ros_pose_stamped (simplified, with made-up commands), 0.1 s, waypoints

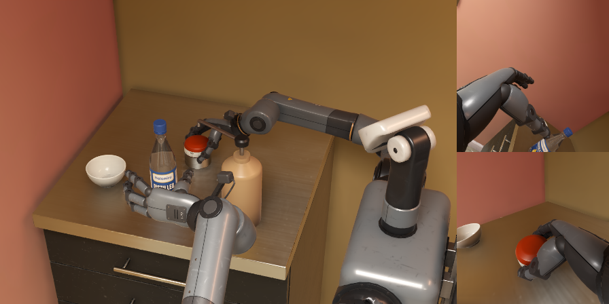R 620 -468 40, 50 47 -73, 68 -73 1, 65, tips 21 5 124, 27 85 125, 6 88 125, -13 42 57. L 513 6 324, 51 -85 -16, -86 -51 -5, 96, tips 17 13 122, 29 -106 124, 6 -107 125, -18 -107 121. Camera 9 1077 1244, 26 -77 -59, -95 -31 -1
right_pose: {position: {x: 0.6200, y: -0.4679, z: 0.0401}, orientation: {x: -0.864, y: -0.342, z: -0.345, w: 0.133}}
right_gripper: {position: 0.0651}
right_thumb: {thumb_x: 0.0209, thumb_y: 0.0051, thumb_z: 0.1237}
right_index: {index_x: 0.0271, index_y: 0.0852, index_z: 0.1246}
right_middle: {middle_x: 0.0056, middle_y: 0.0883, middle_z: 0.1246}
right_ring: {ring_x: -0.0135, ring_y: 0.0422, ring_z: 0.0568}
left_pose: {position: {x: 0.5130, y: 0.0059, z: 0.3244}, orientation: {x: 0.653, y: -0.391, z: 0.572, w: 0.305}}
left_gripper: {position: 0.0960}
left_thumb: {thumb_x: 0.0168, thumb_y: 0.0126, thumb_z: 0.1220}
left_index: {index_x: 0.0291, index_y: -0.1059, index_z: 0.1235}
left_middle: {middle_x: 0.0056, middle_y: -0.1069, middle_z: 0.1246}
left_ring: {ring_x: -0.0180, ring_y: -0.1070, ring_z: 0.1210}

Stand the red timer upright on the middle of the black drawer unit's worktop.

right_pose: {position: {x: 0.6214, y: -0.4678, z: 0.0261}, orientation: {x: -0.867, y: -0.339, z: -0.339, w: 0.138}}
right_gripper: {position: 0.0693}
right_thumb: {thumb_x: 0.0179, thumb_y: 0.0031, thumb_z: 0.1237}
right_index: {index_x: 0.0271, index_y: 0.0875, index_z: 0.1246}
right_middle: {middle_x: 0.0056, middle_y: 0.0903, middle_z: 0.1246}
right_ring: {ring_x: -0.0132, ring_y: 0.0413, ring_z: 0.0575}
left_pose: {position: {x: 0.5167, y: 0.0034, z: 0.3232}, orientation: {x: 0.654, y: -0.391, z: 0.571, w: 0.305}}
